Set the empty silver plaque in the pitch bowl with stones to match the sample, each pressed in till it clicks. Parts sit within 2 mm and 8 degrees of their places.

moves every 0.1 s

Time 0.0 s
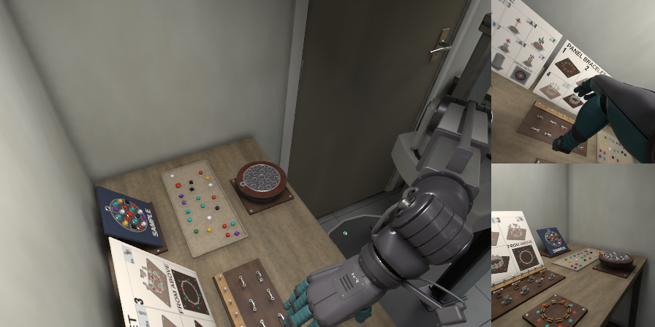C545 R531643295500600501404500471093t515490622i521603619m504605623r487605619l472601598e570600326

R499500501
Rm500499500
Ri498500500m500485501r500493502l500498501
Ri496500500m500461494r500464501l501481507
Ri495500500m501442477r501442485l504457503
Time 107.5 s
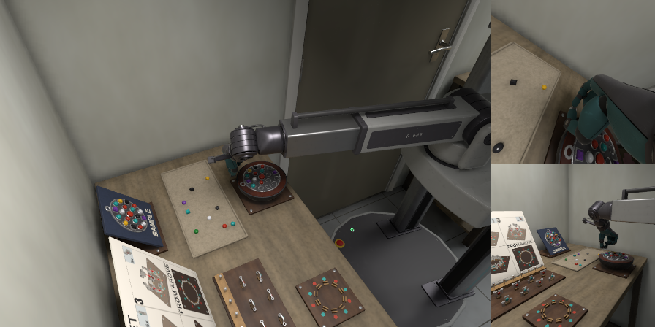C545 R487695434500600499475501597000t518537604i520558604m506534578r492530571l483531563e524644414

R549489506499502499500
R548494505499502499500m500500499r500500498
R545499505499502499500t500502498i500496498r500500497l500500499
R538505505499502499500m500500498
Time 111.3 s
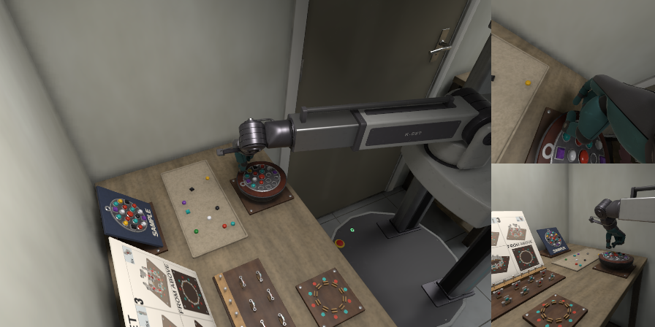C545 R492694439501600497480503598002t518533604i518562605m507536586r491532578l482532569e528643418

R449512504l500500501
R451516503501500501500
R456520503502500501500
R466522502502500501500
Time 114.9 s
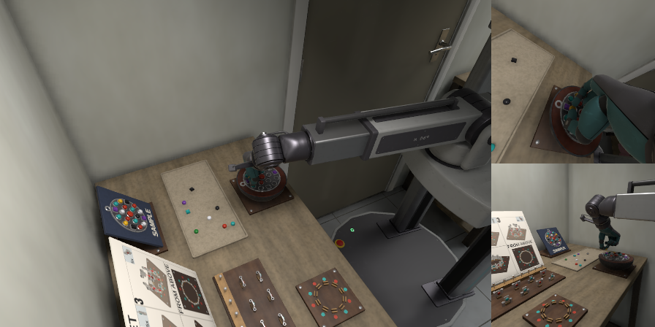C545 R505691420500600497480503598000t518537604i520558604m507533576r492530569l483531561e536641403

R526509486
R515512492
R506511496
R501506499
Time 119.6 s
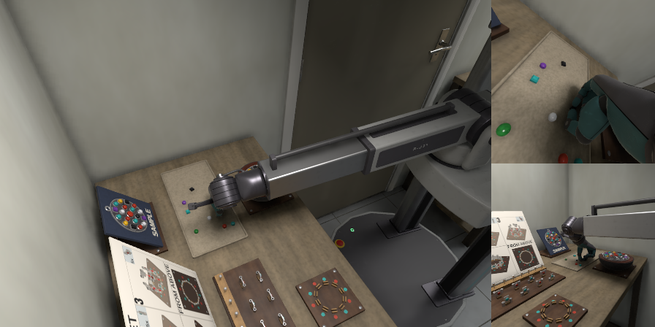C545 R477712408500600500480500598000t517536604i519558603m507535585r492531577l482532568e509659390

Rm500498496r500499496l501499496
Rm500498496r500499496l501499496
Rm500499496r500499496
Rm500499496r500499496l501500497
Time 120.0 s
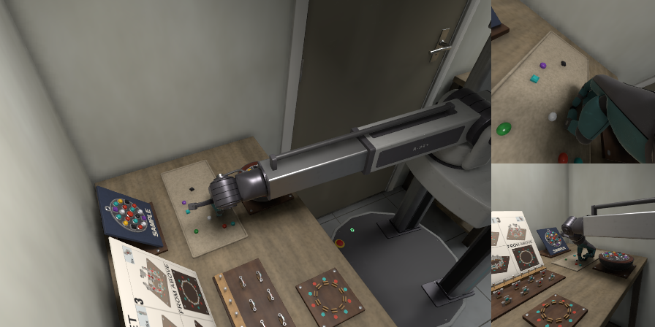C545 R477712408500600500480500598000t517537604i519558603m507533580r492530573l483531564e509659390

hold
Rm500500497r500500497
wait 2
R500498501
R500493501
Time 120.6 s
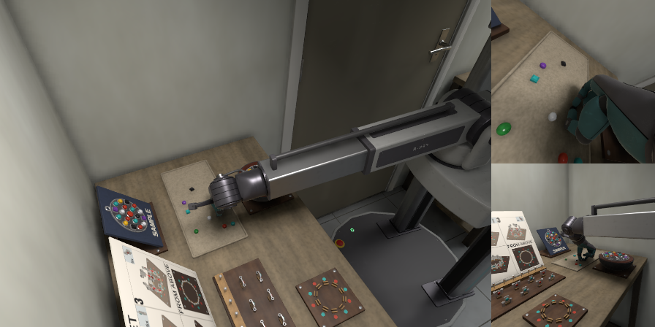C545 R477712408500600500480500598000t517537604i519558603m507533576r492529569l483531561e509659390

R502487502
R508480505
R516473509
R527471515499500499500
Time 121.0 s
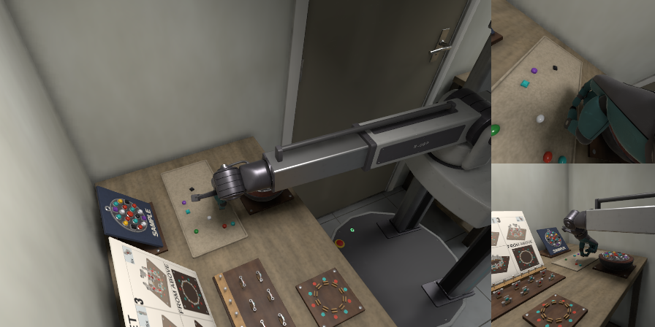C545 R481703410500600500480500598000t517537604i519558603m507533576r492529569l483531561e513652392

R536472521498500499500
R543476525
R546481526499500500500
R547488526499500499500
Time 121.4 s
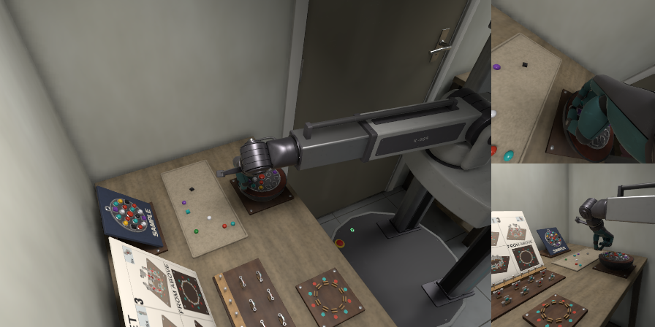C545 R495694419500600498480502598000t517537604i519558603m507533576r492529569l483531561e531642402

R545494526499500499500
R539502523499500499500
R531508518
R519511511
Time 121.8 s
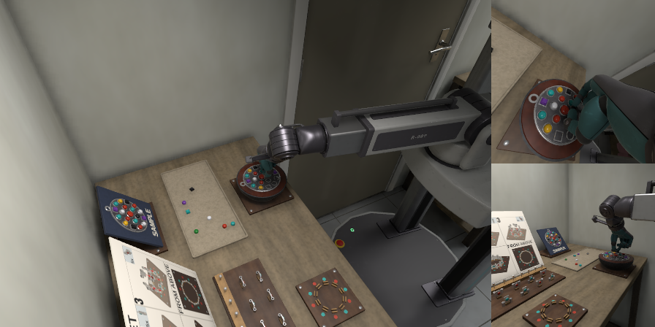C545 R515693430500600496480504598000t517537604i519558603m507533576r492529569l483531561e548642412

R509511505
R502507502
hold
hold
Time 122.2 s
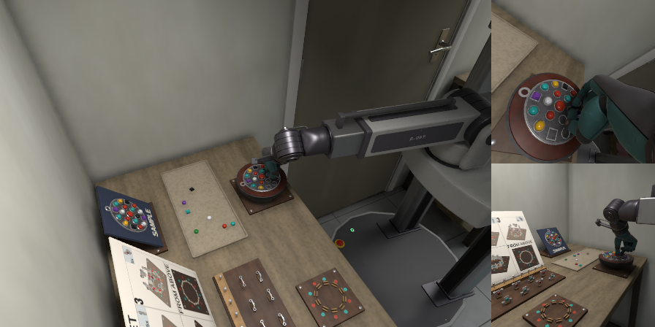C545 R518696431501600496480504598000t517537604i519558603m507533576r492529569l483531561e550644413

hold
R499502500
R499504500
R499506500499500500500
R499508500
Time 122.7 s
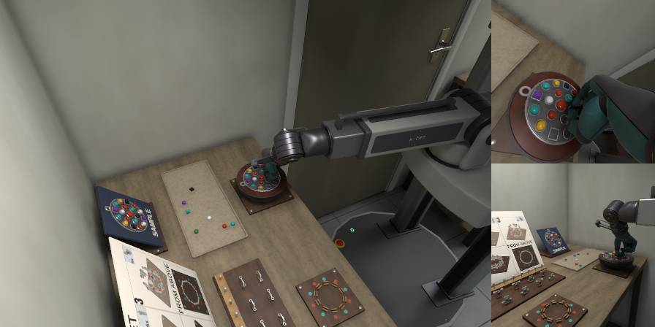C545 R517697431501600495480505598000t517537604i519558603m507533576r492529569l483531561e550645413

R499510500
R499512500
R499512500
R499510500
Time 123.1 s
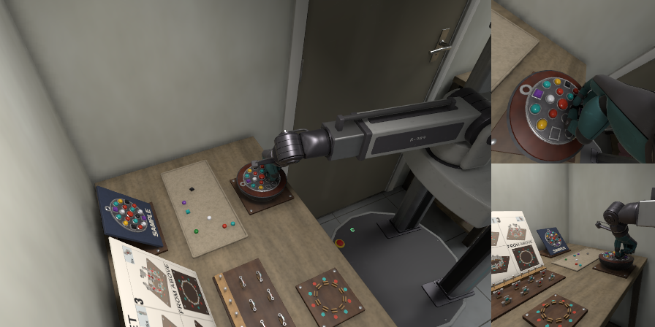C545 R518698431500600495480504598000t517537602i519559601m507533576r492529569l483531561e550647413

R499503501
R499496501
R499496500
R499497500
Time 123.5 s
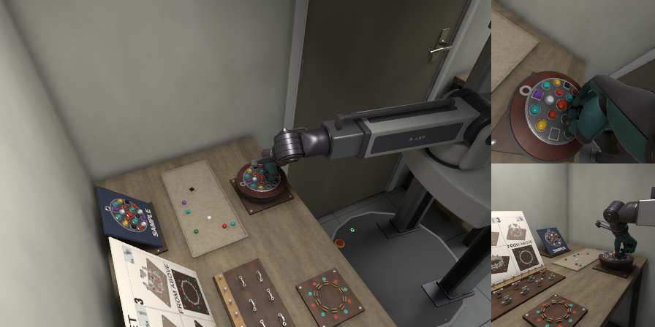C545 R517697431501600495480505598000t517537604i519558603m507533576r492529569l483531561e550646413

hold
Ri501495498r500500498
Ri501497499
Rt500499500i500501500r500500499
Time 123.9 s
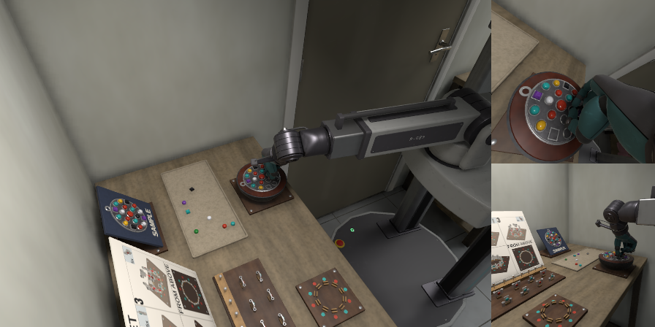C545 R517697431501600495480505598000t517539602i520556603m507533576r492529569l483531561e550645413

Rt500498501i499503501r500500501
R499497500t500497501i499503501
R498493499t500495502i499505502m500501504r500501503l500500502
R493490493t500496501m500502508r499501503l499501505
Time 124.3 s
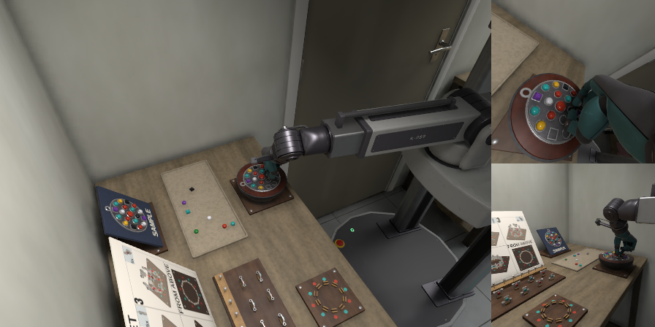C545 R517695430501600495480505598000t517535604i519560604m507533578r492530571l483531562e550644413

R486489485r499502504l499501505
R477491475501500500500i500502500m500502506r499501503l499501505
R471495467r500501503l500501502
R467499461501500500500m500501503l500501502
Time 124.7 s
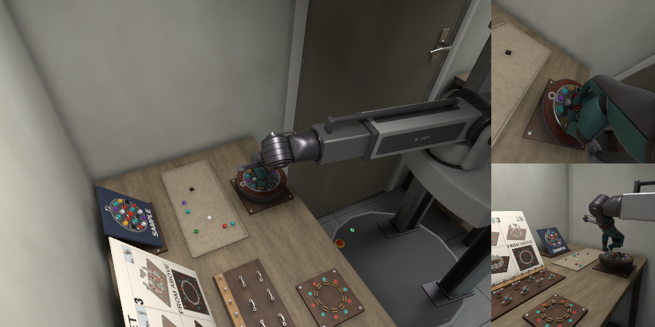C545 R509692421501600496480504598001t518533604i518563605m507535585r491531575l482532567e541641404

R465502460501500500500r500500502l500501502
R464506460501500500500r500500502l500500504
R465511461501500501500
R467518463501500501500l500500501
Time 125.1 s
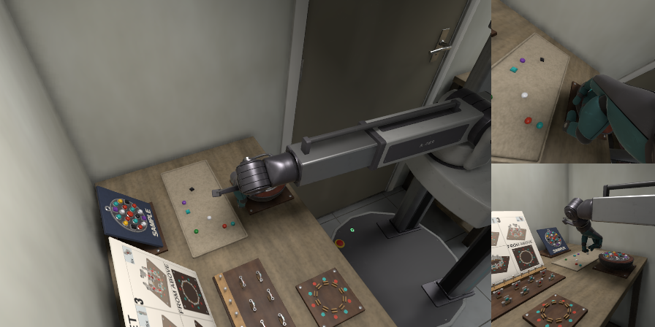C545 R492695401501600499481501598001t517533604i518563605m507536586r491532578l482532570e526643387

R471523466l500500501
R478527475501499501500
R486527485
R494522493500500500500
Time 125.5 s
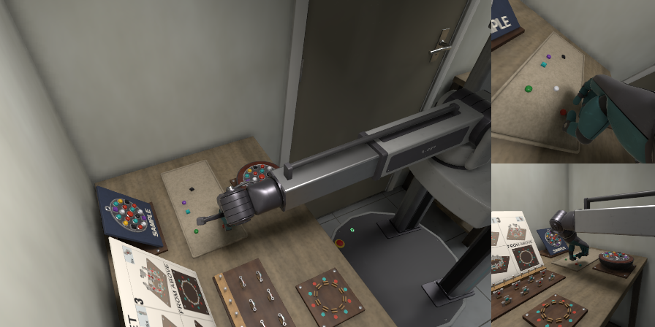C545 R484706392500600501480499598001t517533604i519563605m507536586r491532578l481532571e516653376

R498515498
R499508500
hold
hold
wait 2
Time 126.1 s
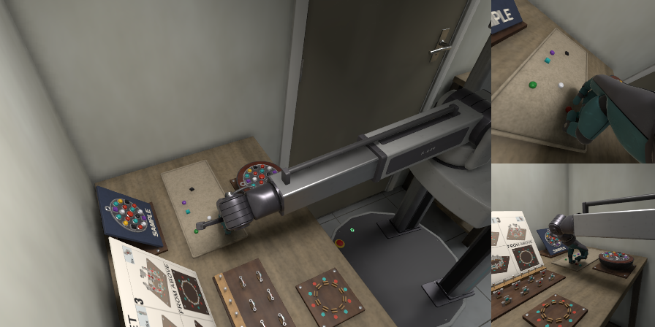C545 R484709391500600500480500598001t517533604i519563605m507536586r491532578l481532571e516657375

R498506500t500502500i500498500
R497510500t500505500i500495499
R497508500
Ri501495499
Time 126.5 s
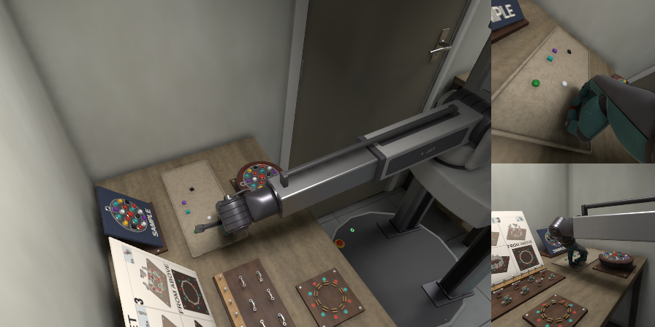C545 R483711391500600500480500598000t517536604i519560604m507536586r491532578l481532571e515659375

Rt500499500i500499500
Rt500500498i500498498m500500499r500499498l501500499
Ri500498498m500498496r500499496l502499496
Rt501503498i501497498
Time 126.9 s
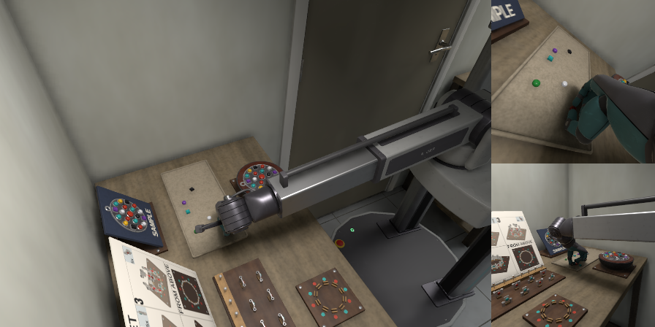C545 R483712391500600500480500598000t517536603i519558603m507535585r492531577l482532569e515659375

Rm500498496r500499496l502499496
Ri500497500m500498496r500499496l501500497
Rt500501499i500498500m500499496r500499496l501500497
R499498501r500499496
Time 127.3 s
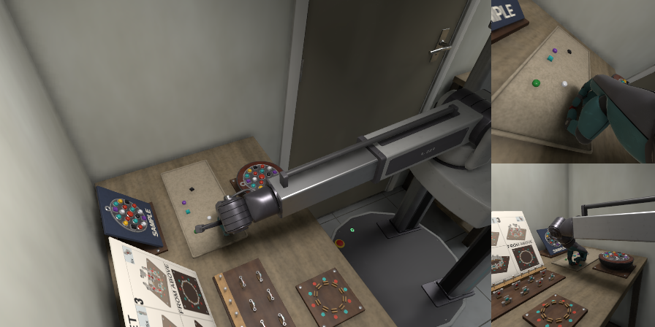C545 R483712391500600500480500598000t518537604i519558604m507533580r492530573l483531564e515659375

R500494501
R501489502m500501499
R504482504
R508476507499500500500
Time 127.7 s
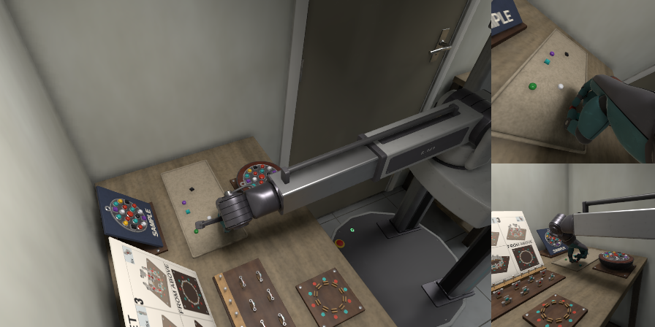C545 R484708391501600500480500598000t518537604i519558604m507533578r492529571l483531563e516655376

R516472514
R525472521499500500500
R532477526499500500500
R535483529499500499500
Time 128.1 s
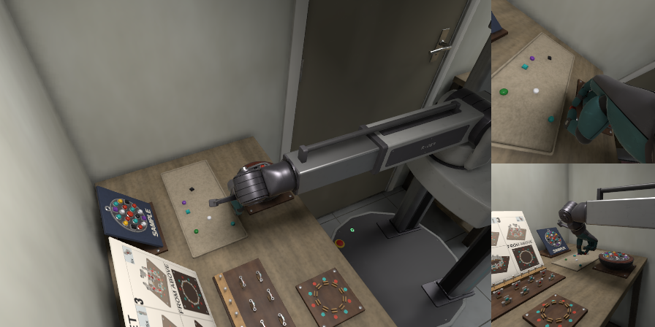C545 R494696400500600498480502598000t518537604i519558604m507534578r492529571l483531563e526645384

R537489530499500499500
R539493531
R538497531t500503499i501496498r500500498
R535501529499500499500m500500499r500500497
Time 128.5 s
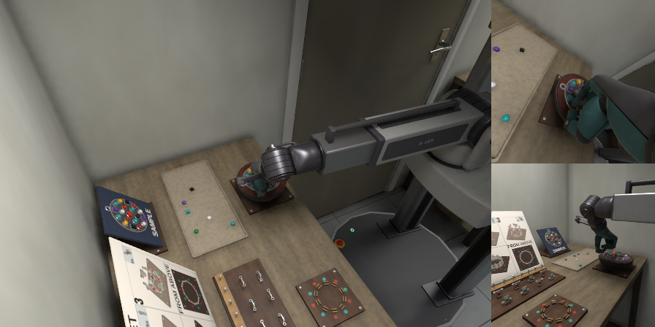C545 R510692413500600497480503598000t518537604i519558604m507534578r492529571l483531563e543642397

R529505524m500499498l500500499
R523506519499500499500
R514507512r500500497
R507507507
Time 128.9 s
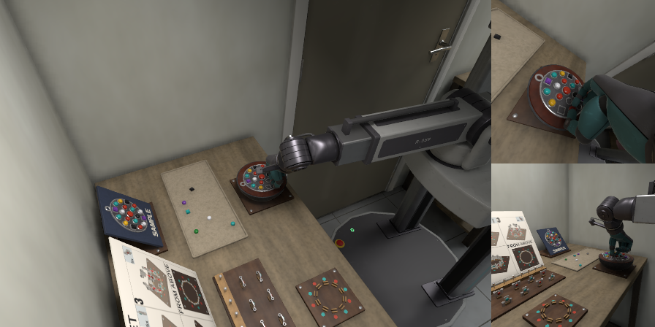C545 R521695421501600495480505598000t518537604i520557604m507533576r492529569l483531561e553643405

R502504503i500497498
Ri500498499m500500501r499500500l501501501
Rl501501502
hold
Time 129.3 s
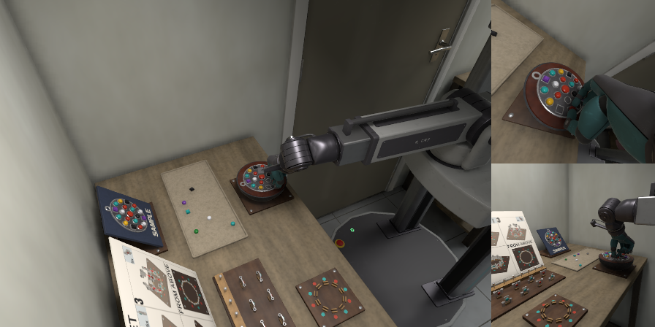C545 R521696422501600495480505598000t518537604i519557604m507533577r492529569l483531561e554644405

R500501500m500501501
R500502500
R500504500
R499506501
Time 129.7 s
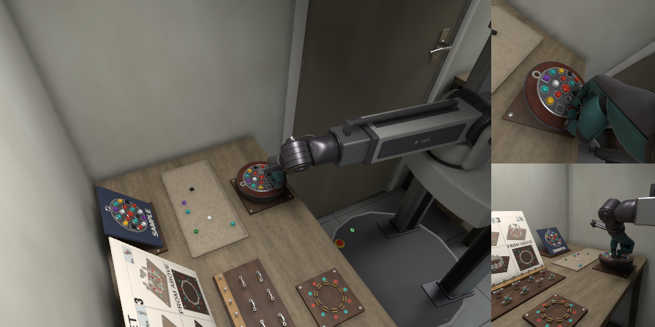C545 R522696422501600496480505598000t518537604i519558604m507534578r492530570l482531562e554645405

R499508501
R499509500
R499512500
R499512500
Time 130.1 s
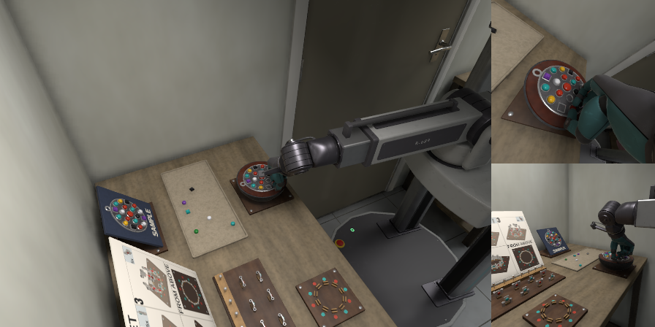C545 R522698422501600496480504598000t518537603i519558602m507534578r492530570l482531562e554646405

R499510500
R499503500t500502500i500496501
R499497501i500496500r500500499l501500501
R499496501t500503499m500499499r500500498l501500500
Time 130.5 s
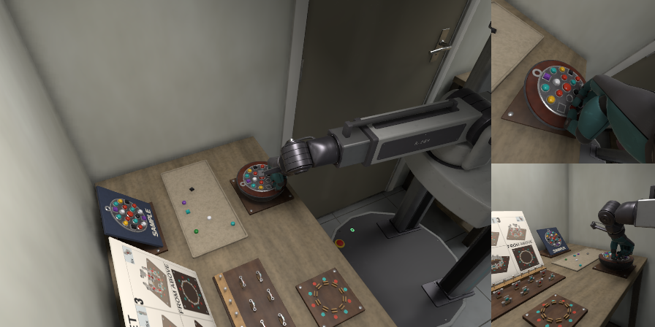C545 R522698422501600496480505598000t518537604i519558603m507534578r492530570l482531562e554646405

R499497500m500499498
hold
hold
Rt500502499m500500501r500500499
